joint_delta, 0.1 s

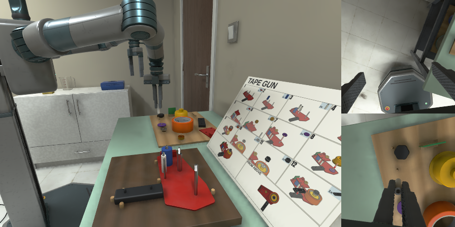R joints 104 56 -116 114 -89 73 11, 544 -329 95, 0 0 -100, 70 -71 0, 12. L joints 97 14 -85 92 -83 96 -101, 590 -11 240, 0 0 -100, 0 -100 0, 128. Torso joints 687. Base. Camera 57 -1098 334, 57 77 -30, 80 -60 -3

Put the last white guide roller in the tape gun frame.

R537587503535511545448497 B500500500
